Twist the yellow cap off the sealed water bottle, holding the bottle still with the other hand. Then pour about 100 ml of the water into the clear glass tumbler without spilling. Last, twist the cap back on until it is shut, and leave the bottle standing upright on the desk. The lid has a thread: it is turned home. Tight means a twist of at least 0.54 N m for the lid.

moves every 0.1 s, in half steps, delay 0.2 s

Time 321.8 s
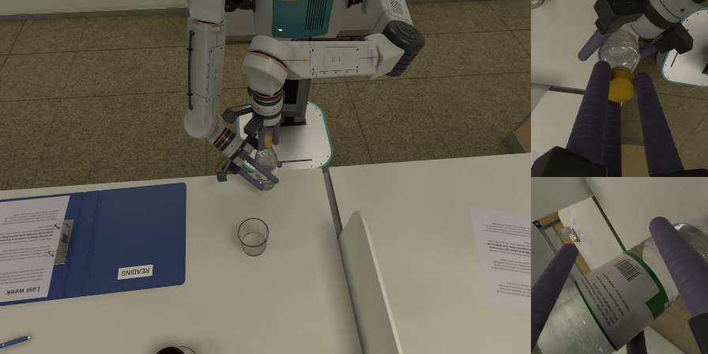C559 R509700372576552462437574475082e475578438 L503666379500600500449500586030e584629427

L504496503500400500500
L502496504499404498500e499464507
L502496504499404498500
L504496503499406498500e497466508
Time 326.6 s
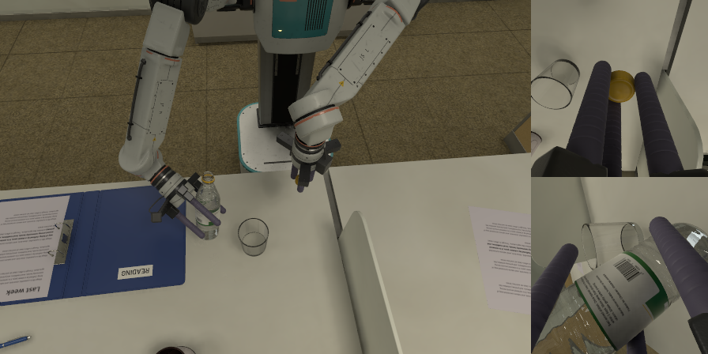C559 R470697333572547449431552450082e456596427 L525677355500600501594500534030e579598436

R551492408473496513500e526568472
R566494416472496511500e532568475
R574496424472498511500e535568476 L503498505
R571496432470498511500e533568481
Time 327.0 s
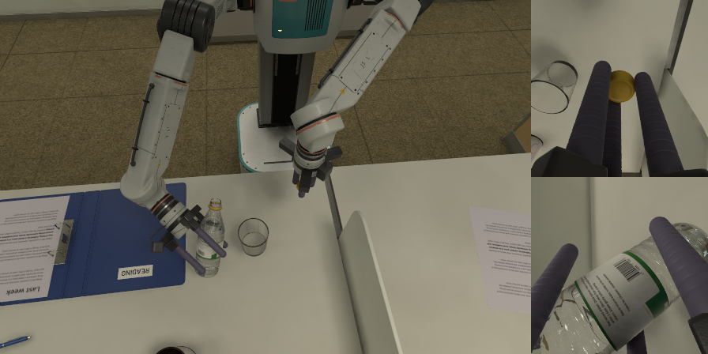C559 R475696311570542443429533437082e459610421 L526680354500600500595500531030e580599435

R555498448470498511500
R532500464471500510500 L502496504500502500500
R514500478473500509500
R504500485473500509500
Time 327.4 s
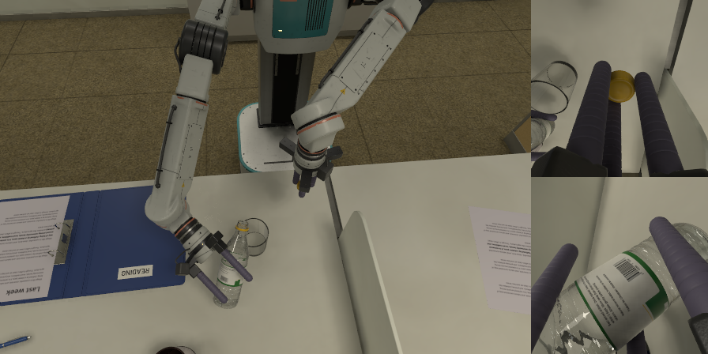C559 R489697295569535437430512430082e466622418 L526680354500600500595500531030e580599436

R500500491477502507500 L502498504
R500500496485502505500
R502496499493500504500
R501492502496500502500
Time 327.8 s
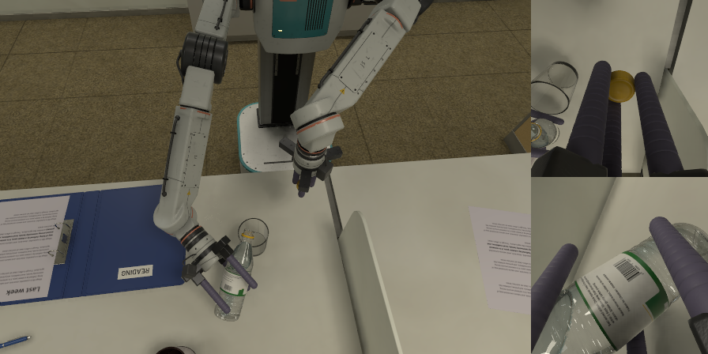C559 R490699291567526430429494430082e465628417 L526680354500600500595500531030e580599435

hold
R502494504
hold
hold
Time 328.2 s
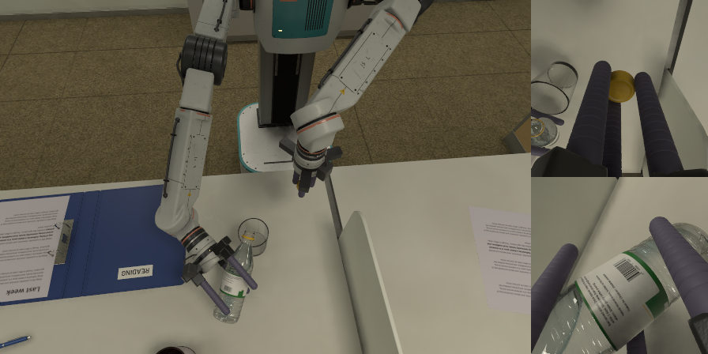C559 R490699290567524429429490430082e465629417 L526680354500600500595500531030e580599435

R504490505495500503500
R504486505487500504500
R504482503485500505500
R500480500485500505500
